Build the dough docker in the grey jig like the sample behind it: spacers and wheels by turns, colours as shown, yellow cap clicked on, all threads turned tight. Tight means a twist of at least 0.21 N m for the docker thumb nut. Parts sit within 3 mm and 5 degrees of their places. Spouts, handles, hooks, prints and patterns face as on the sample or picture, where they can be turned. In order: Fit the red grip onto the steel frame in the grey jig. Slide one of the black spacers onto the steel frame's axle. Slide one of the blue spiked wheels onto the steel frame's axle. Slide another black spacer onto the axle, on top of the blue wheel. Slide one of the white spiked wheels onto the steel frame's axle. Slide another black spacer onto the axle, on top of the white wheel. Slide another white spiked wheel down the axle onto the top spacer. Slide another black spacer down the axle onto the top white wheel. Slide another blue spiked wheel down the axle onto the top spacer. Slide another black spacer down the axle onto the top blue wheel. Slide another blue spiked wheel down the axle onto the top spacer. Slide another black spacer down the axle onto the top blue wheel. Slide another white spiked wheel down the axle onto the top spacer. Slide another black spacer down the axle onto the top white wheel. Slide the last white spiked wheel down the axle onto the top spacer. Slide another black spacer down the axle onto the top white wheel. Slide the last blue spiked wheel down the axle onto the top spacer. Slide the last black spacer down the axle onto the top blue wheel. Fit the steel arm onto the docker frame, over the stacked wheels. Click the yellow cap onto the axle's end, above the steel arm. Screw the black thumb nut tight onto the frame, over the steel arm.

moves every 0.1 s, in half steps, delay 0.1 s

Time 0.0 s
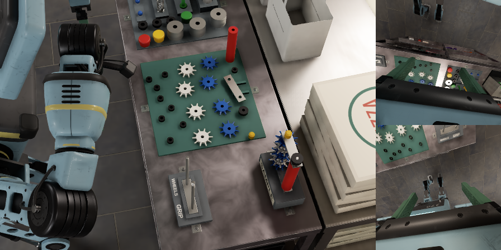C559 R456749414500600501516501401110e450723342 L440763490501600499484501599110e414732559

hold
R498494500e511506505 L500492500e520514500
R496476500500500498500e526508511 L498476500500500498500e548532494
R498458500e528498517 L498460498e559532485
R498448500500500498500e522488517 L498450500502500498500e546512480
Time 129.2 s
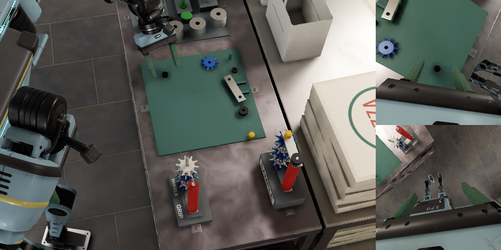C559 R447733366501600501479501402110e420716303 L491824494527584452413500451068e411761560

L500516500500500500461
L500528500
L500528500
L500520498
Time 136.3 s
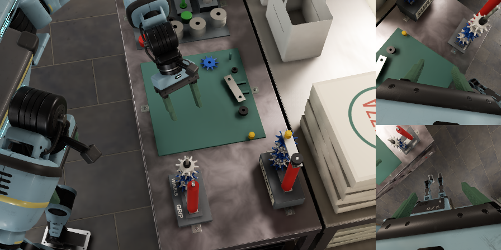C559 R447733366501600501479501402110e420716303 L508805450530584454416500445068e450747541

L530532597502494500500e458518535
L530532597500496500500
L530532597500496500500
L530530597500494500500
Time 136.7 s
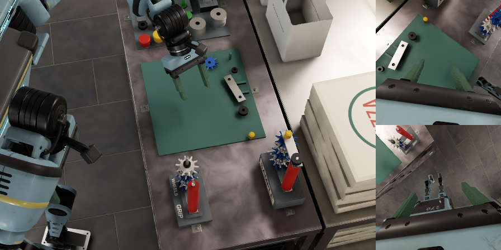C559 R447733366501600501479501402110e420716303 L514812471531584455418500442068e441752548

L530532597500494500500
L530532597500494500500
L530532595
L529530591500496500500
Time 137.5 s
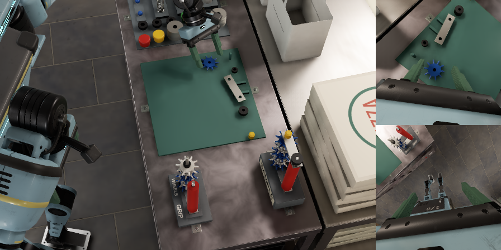C559 R447733366501600501479501402110e420716303 L525824505534584457422500437068e435757552

hold
hold
L500512498
L502524498
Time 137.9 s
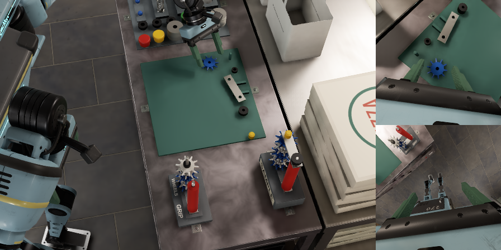C559 R447733366501600501479501402110e420716303 L525824505534584458422500437068e435757552

L502526498
L500520500e509496495
L500510500e504494498
hold
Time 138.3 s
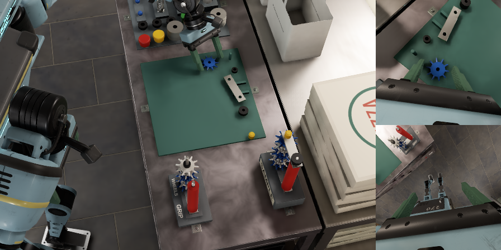C559 R447733366501600501479501402110e420716303 L525829505534584458422500437068e437757551

hold
hold
L500500500500500500460
L500500500500500500460
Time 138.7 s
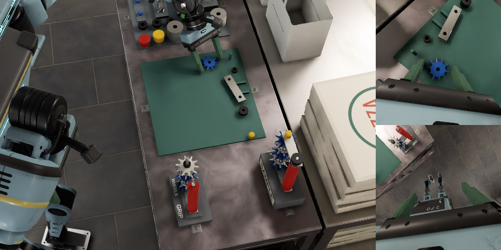C559 R447733366501600501479501402110e420716303 L525829505534584458422500437063e437757551

L500500500500500500460
L500500500500500500490
L500496500500500500490
L500476498500500500490
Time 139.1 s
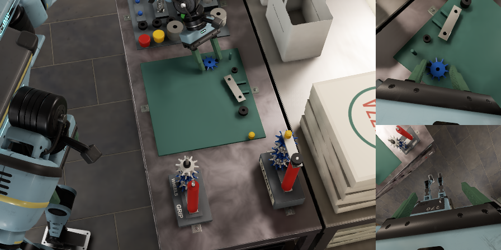C559 R447733366501600501479501402110e420716303 L525829505534584458422500437057e437757551

L499452490500502500500
L491440459500508500500
L485440425500512500500
L480446406500514500500
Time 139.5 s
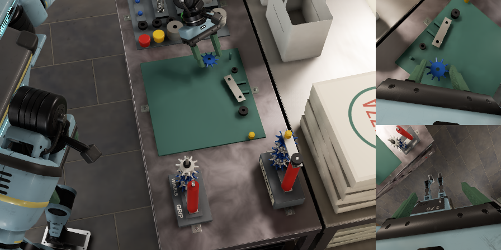C559 R446733366501600501479501402110e420716303 L523818497533584456420501441057e436755551

L480454400500514500500
L477458398500514500500e534478478
L477458396498516502500e535474476
L477456396498516500500e539476471
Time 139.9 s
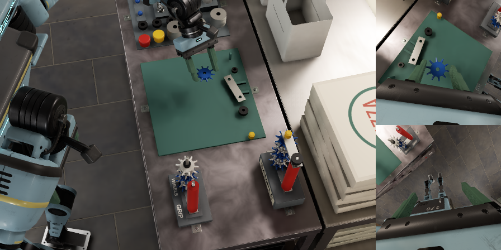C559 R447733366501600501479501402110e420716303 L519808475528584453414500450057e442750547

L477458398500514500500e540474467
L479456398500514500500
L479458398500514500500
L477460398500514500500
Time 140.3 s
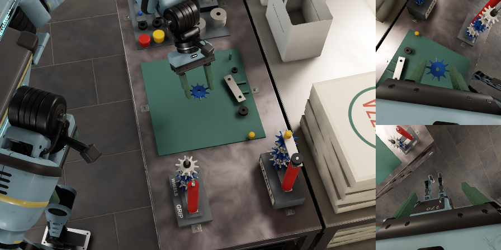C559 R447733366501600501479501402110e420716303 L514799453522584451409500459057e452745539

L477456398500514500500e544466446
L477456396498514500500e543464440
L479458398498514500500e542466434
L481460398500516500500
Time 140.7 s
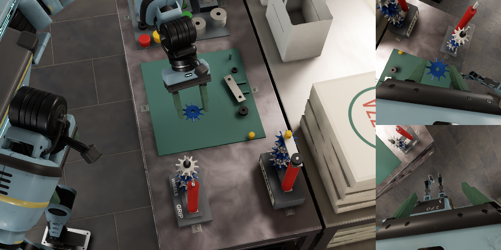C559 R447733366501600501479501402110e420716303 L509791433518584448405500468057e459739530

L483466395500514500500
L487472393500512500500
L491488396500512500500
L498506422
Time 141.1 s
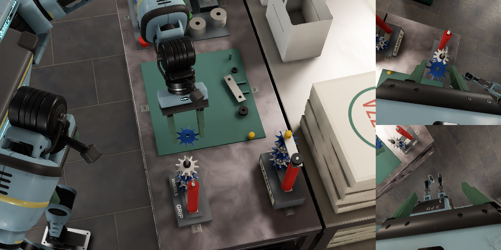C559 R446733366501600501479501402110e420716303 L506784408511584448402500479057e470734508

L500518452
L502516480e506500481
Le500496496
hold
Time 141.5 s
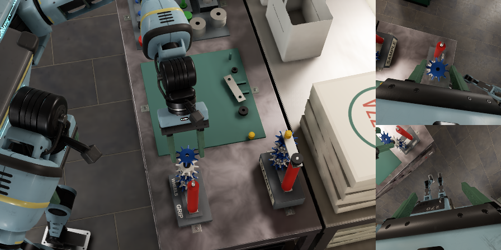C559 R447733366501600501479501402110e420716303 L506786401511584447402500479057e472734502

hold
hold
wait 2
L500502500
hold
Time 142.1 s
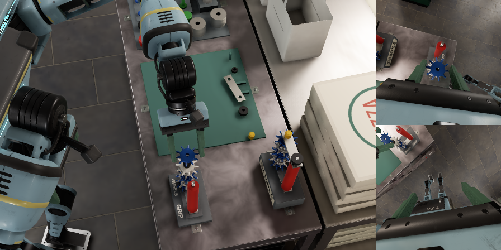C559 R447733366501600501479501402110e420716303 L506787401511584447402500479057e472734502

L500506500
L500508500
L500512500
L500520500
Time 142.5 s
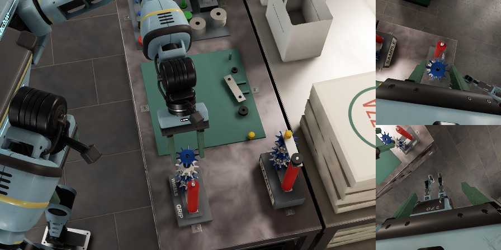C559 R447733366501600501479501402110e420716303 L506789401511584447402500479057e472735502

L500530500
L500534500
L500530500
L500518500
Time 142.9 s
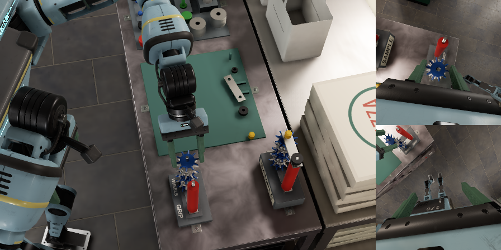C559 R447733366501600501479501402110e420716303 L506795401511584447402500479057e473738502

hold
hold
hold
L500500500500500500511
hold
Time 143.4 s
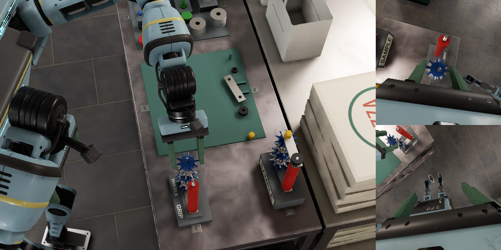C559 R447733366501600501479501402110e420716303 L506796401511584447402500479065e473738502

hold
hold
L497496512
L492488531
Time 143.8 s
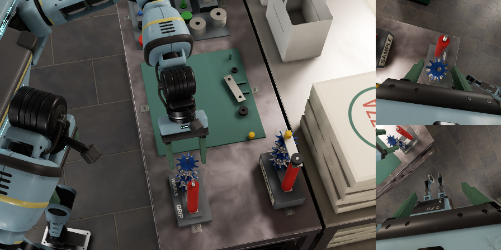C559 R447733365501600501479501402110e420716303 L506796402511584447402500479068e473738503

L489484558
L488486582498502500500
L498498597e464510581
L516514599500504500500e465518573
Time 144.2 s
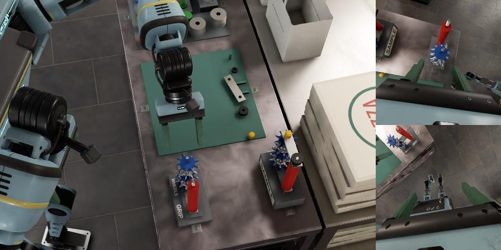C559 R447733366501600501479501402110e420716303 L504793418511584446402500480068e467739518

L532526593e471528558
L541534590500504502500e476534547
L545534589500504502500e477534541
L545534589500504500500e480530533
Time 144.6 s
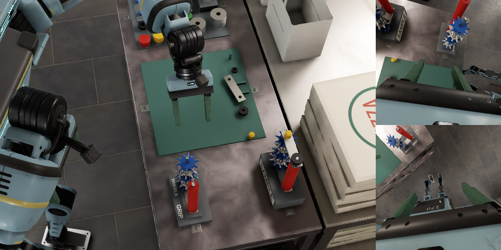C559 R447733365501600501479501402110e420716303 L511799436509584446402500483068e462743527

L545534587
L545534587500502500500
L545536589500504500500
L545534589502504500500
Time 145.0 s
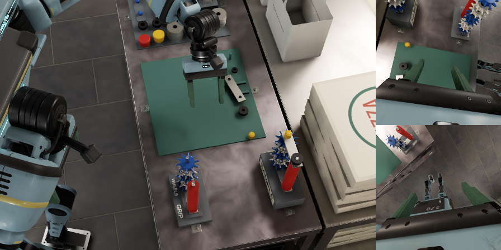C559 R447733366501600501479501402110e420716303 L522807457508584446401500485068e457751534

L545534589502504500500
L545532587
L545534587500502500500e503516496
L545534587500504500500e512516486
